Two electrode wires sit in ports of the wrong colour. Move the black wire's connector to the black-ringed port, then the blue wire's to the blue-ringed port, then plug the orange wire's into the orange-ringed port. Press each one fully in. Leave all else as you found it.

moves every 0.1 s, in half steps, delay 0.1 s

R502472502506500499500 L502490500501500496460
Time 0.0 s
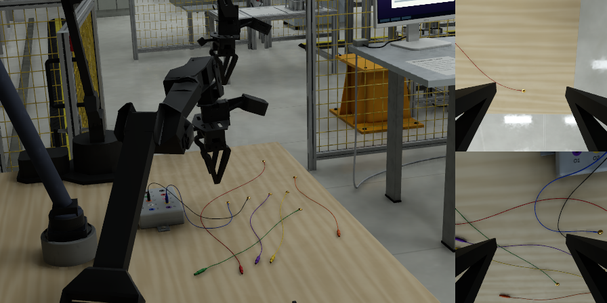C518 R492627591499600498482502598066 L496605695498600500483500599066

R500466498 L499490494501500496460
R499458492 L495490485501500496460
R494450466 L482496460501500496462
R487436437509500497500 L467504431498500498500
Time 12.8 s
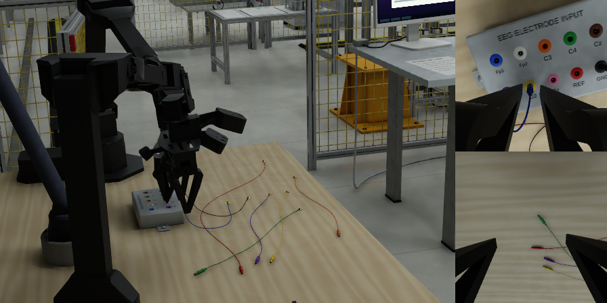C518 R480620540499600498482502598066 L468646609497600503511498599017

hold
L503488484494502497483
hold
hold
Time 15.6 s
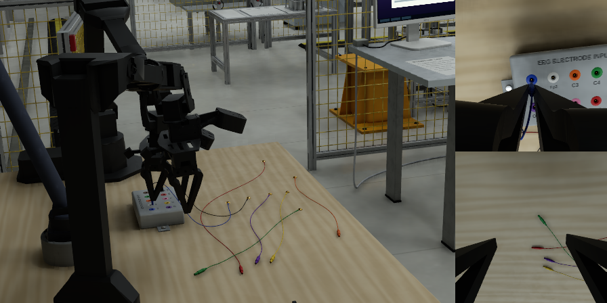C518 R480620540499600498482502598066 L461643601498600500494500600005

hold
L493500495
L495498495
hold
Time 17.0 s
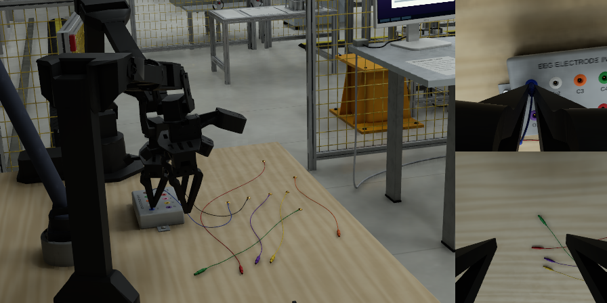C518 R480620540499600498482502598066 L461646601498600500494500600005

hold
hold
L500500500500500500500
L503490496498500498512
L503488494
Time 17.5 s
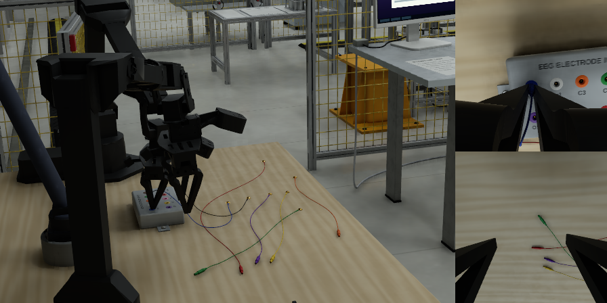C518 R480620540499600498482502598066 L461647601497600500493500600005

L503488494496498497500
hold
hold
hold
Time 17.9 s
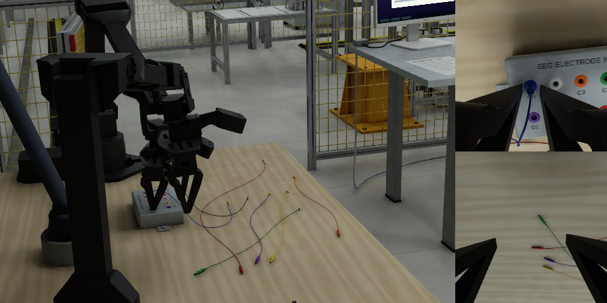C518 R480620540499600498482502598066 L461647601498600500493499600017

hold
L506476491
L508464487494500497500
L511442486
L513422484492498497533
L521404483490494496500
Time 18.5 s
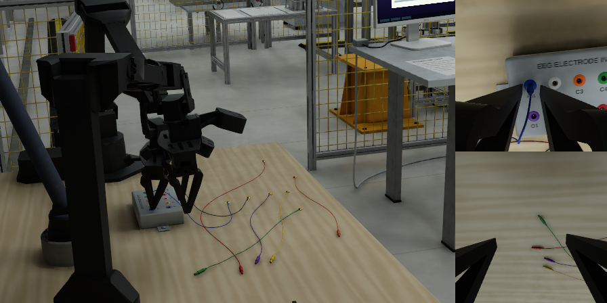C518 R480620540499600498482502598066 L461646601497600501493498600017

L535400484486486498500
L564420483481468503500
L595446478476452508500
L625466471472438511500
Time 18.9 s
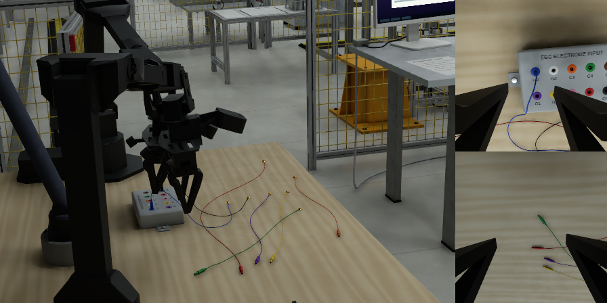C518 R480620540499600498482502598066 L464636599496600499488501599048

L642482468471430515500
L647486462469426517500
L645486460467424517500
L643484460467424517500
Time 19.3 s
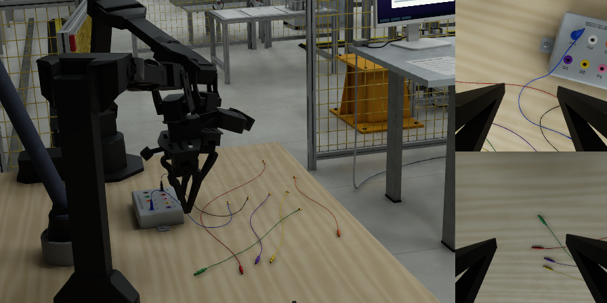C518 R480620540499600498482502598066 L483634596491598483453510588050

L643482460467426517500
L645480460469426517500
L649482463469426515500
L650484465467426515500
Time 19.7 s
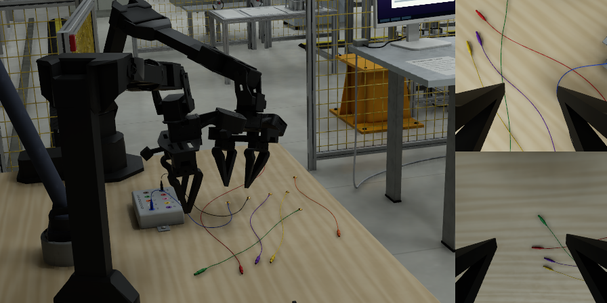C518 R480620540499600498482502598066 L505634590491593465420515559050

L649488469467428515500
L649494471467428515500
L647500473467428515500
L637506473469434513500
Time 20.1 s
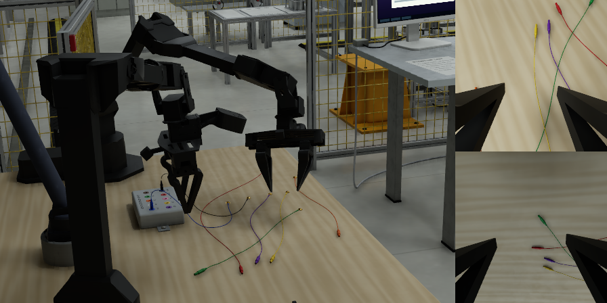C518 R480620540499600498482502598066 L527636585499586450403511520050

L622508476474442510500
L593508481479458504500
L565504487486472502500
hold
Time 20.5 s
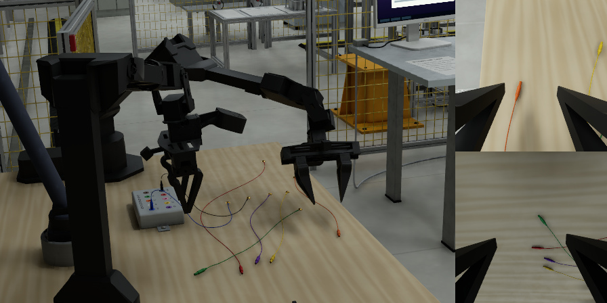C518 R480620540499600498482502598066 L545642582510580441401502486050

hold
L515470496493496495500
L513468498
hold
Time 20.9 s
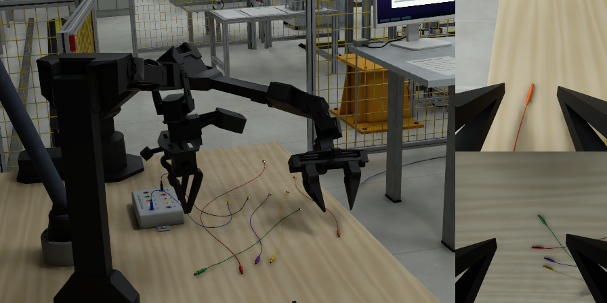C518 R480620540499600498482502598066 L548645581512579440402500480050

hold
L505470495495500493469
L502476490
L500500486
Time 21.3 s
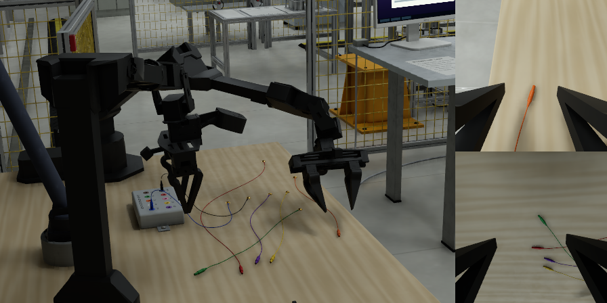C518 R480620540499600498482502598066 L549645581513578439402501480048

L499522484495498493500
L497532481
L495532483
L495512485
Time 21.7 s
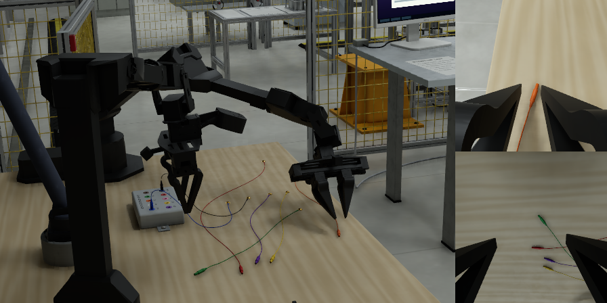C518 R480620540499600498482502598066 L549650580516578439402502478019

hold
L500486490
hold
hold
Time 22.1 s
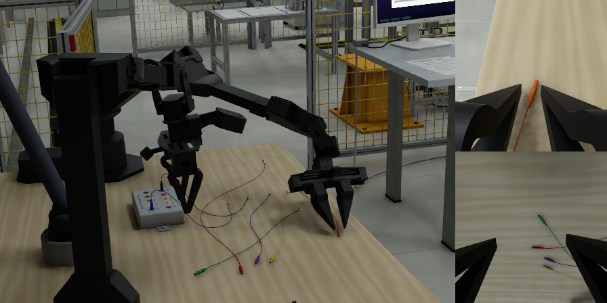C518 R480620540499600498482502598066 L549654580516578439402502478019

hold
L503484496
L506490503
L507494505
L507494505
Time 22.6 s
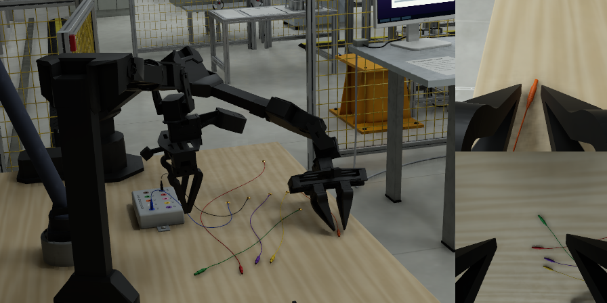C518 R480620540499600498482502598066 L548654580515578439402502479019

hold
hold
hold
L510484504497500495481
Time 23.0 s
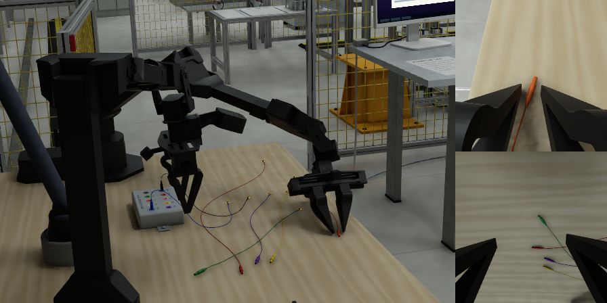C518 R480620540499600498482502598066 L548656580515577439402502479018

hold
hold
hold
hold
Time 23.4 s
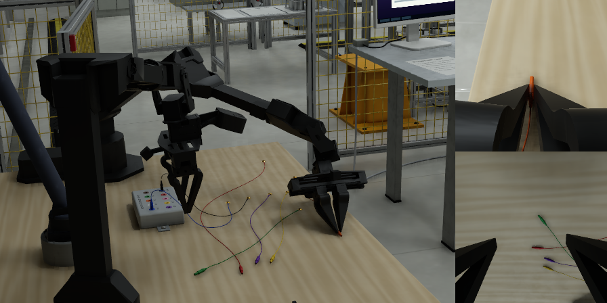C518 R480620540499600498482502598066 L548656580515577438402502479004

hold
hold
L512466500497500495500
L515446495495500493500
L512418490
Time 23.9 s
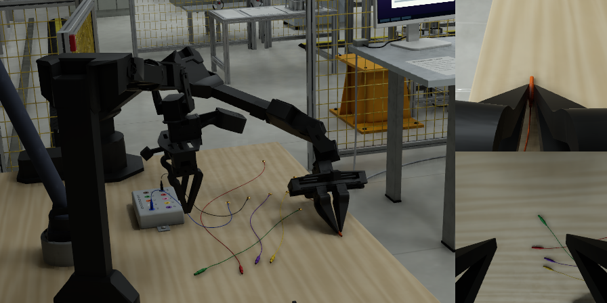C518 R480620540499600498482502598066 L548656580515577438402502479005

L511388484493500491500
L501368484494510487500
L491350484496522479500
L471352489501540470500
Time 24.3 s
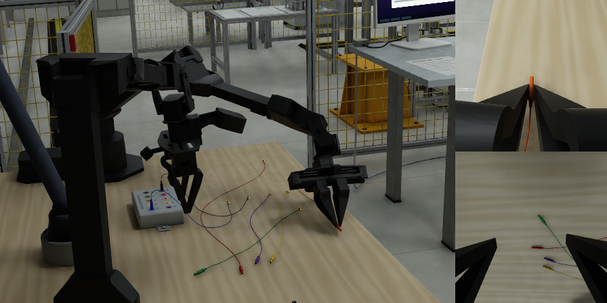C518 R480620540499600498482502598066 L548651580513578439402501481005

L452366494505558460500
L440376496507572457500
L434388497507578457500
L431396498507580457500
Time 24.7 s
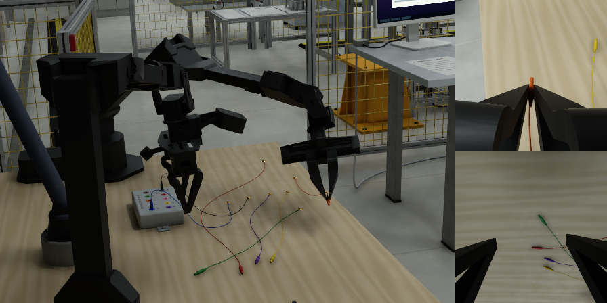C518 R480620540499600498482502598066 L542638580508579439402517509005

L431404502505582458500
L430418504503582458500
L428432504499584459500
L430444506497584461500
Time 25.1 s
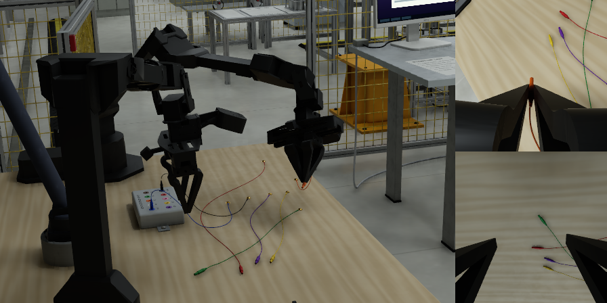C518 R480620540499600498482502598066 L532630581497582442422534552005

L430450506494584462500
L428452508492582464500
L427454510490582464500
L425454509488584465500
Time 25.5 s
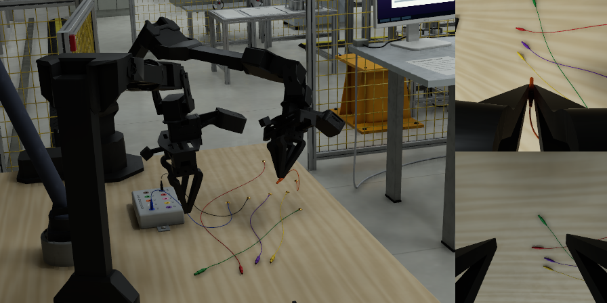C518 R480620540499600498482502598066 L522628584486584447462545581005

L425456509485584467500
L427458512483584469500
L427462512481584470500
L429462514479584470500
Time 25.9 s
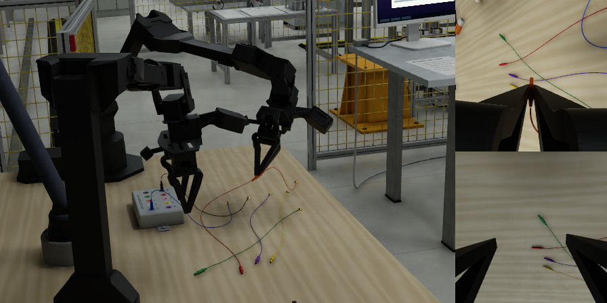C518 R480620540499600498482502598066 L511628586475584452511551585005

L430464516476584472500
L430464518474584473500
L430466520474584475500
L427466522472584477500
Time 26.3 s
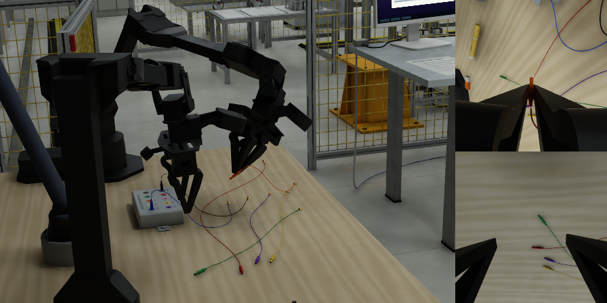C518 R480620540499600498482502598066 L500628590465584458555555563005

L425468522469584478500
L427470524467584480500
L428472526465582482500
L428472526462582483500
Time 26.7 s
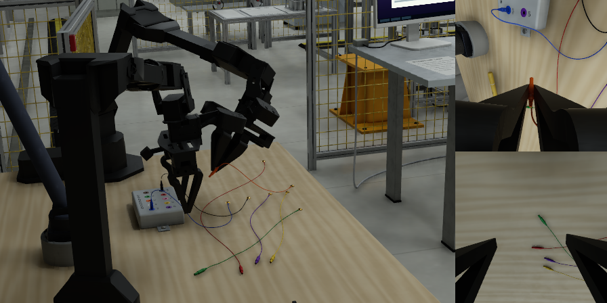C518 R480620540499600498482502598066 L489628594455582465581554522005

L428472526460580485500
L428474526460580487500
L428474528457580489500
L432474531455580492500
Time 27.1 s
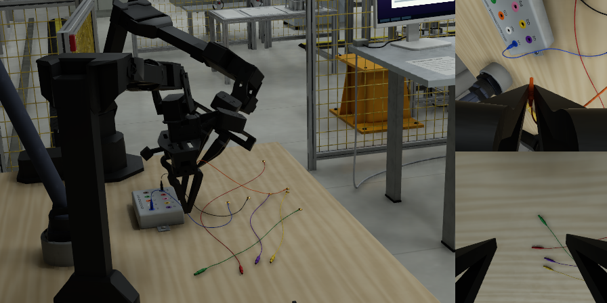C518 R480620539499600498482502598066 L479628599446579472584547473005

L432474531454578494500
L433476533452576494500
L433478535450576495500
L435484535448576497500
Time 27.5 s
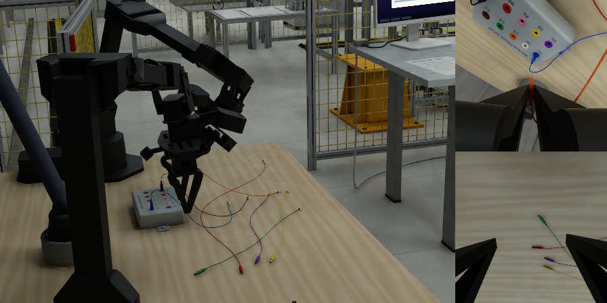C518 R480620539499600498482502598066 L469628605437575480562533429005

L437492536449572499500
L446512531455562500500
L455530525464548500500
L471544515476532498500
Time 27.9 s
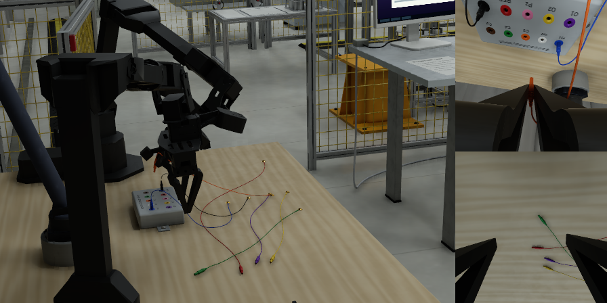C518 R480620539499600498482502598066 L460629611430570487528510404005

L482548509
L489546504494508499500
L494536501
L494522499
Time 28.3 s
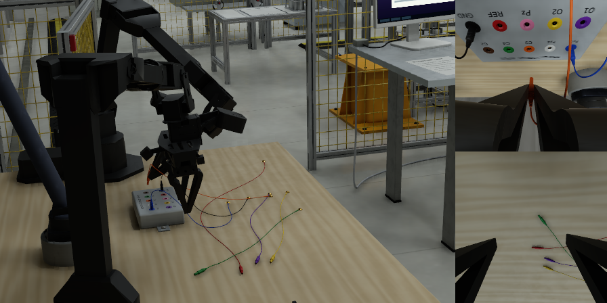C518 R480620539499600498482502598066 L456637613429569490515501401005

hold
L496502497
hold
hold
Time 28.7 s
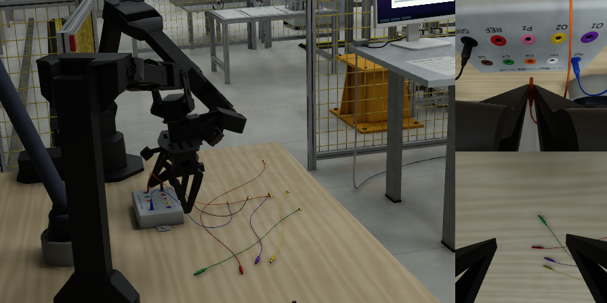C518 R480620539499600498482502598066 L456640614429569490514500401005

hold
L497490495499502494500
L499484494500500488500
L499486494502500476500
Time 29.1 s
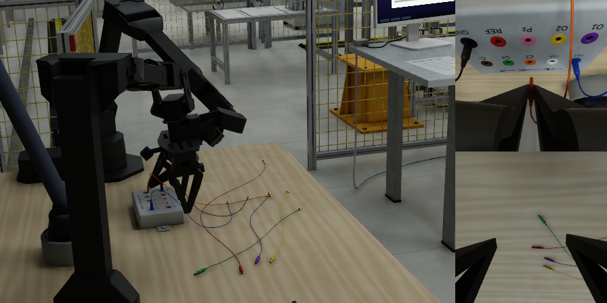C518 R480620539499600498482502598066 L456641614429569490514500401005

L499488492503500468500
L499494494503502468500
L497500493502502474500
L497498495
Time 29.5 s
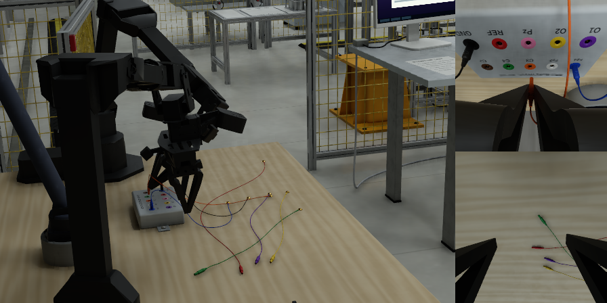C518 R480620539499600498482502598066 L456641613438578493515503401005

L499496496
L499490496
hold
hold
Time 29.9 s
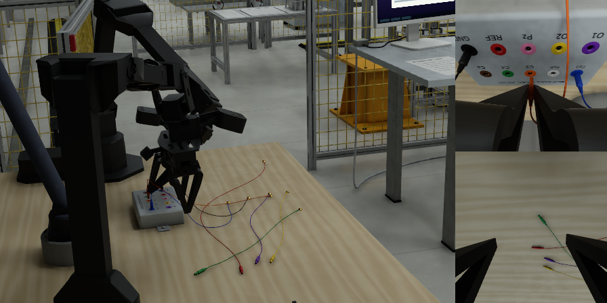C518 R480620539499600498482502598066 L456643613442581494514503401005

L500482498
L502482500
L502486502
L504490503
L504492501
hold
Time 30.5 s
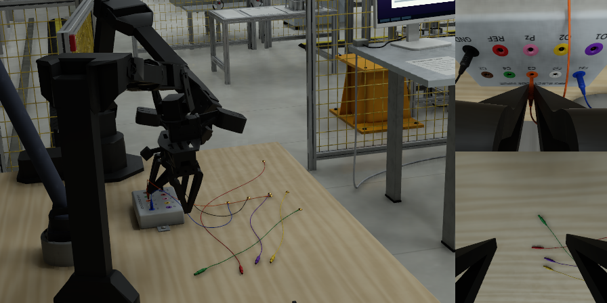C518 R480620539499600498482502598066 L456644614442582495514504401005

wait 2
L502496498
L499504496
L499508496498500498500
L498510498
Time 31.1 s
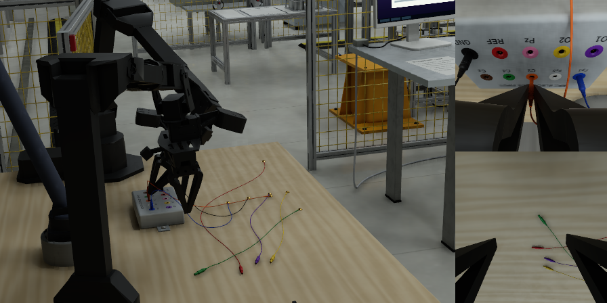C518 R480620539499600498482502598066 L456645614443582494514503401005

L498514500
L498518500
L500520500
L500518502
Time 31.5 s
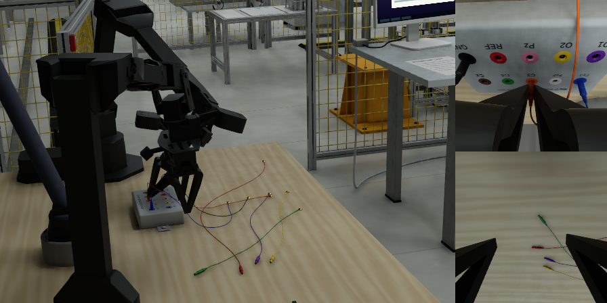C518 R480620539499600498482502598066 L456646614443582494514503401005

hold
L500512502502500498500
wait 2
L500502498500500498500
L501496496498500498512
L501494494
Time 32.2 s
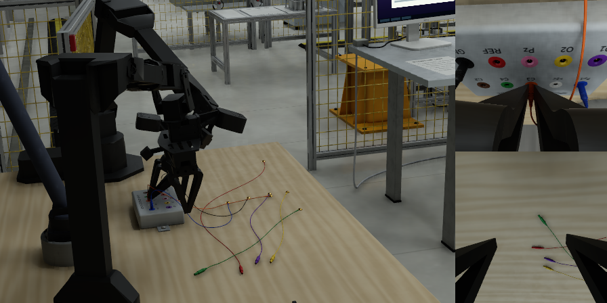C518 R480620539499600498482502598066 L456647614443582494514502401005

hold
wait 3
L507484493496500497500
L515476493
L523456494
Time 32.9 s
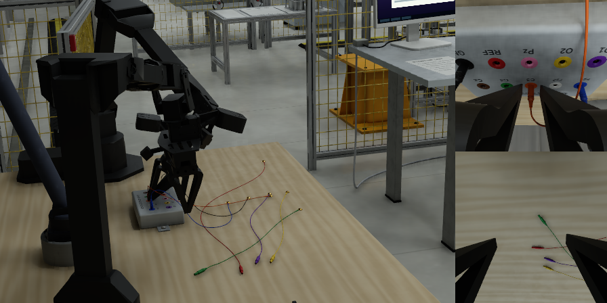C518 R480620539499600498482502598066 L456647614443582494514502401017

L532434493495500495528
L541412497495498495500
L545394496
L539386497
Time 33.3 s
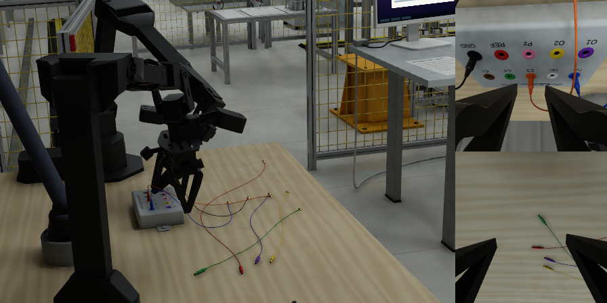C518 R480620539499600498482502598066 L459641614443582495513503401031

L529388499
L516406499
L511428498
L509450497
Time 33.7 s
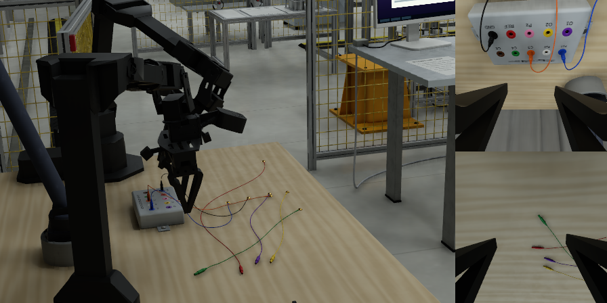C518 R480620539499600498482502598066 L462628614443582494514503401045

hold
hold
hold
hold
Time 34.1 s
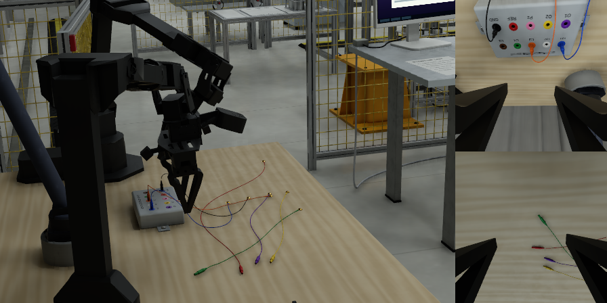C518 R480620539499600498482502598066 L462625614443582495513503401045

hold
hold
hold
hold
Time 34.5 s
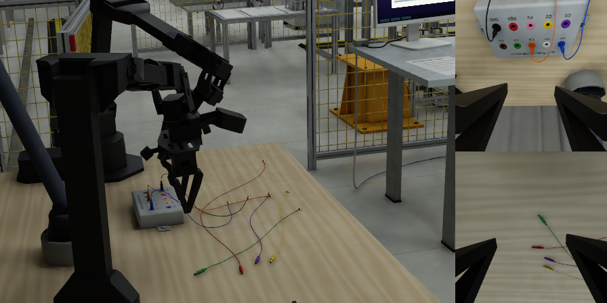C518 R480620539499600498482502598066 L462625614443582495513503401045

hold
hold
hold
hold
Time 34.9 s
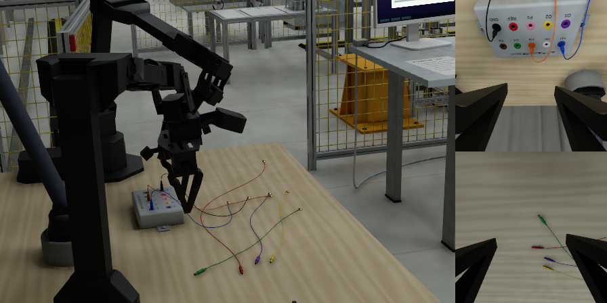C518 R480620539499600498482502598066 L462625614443582495513503401045

done
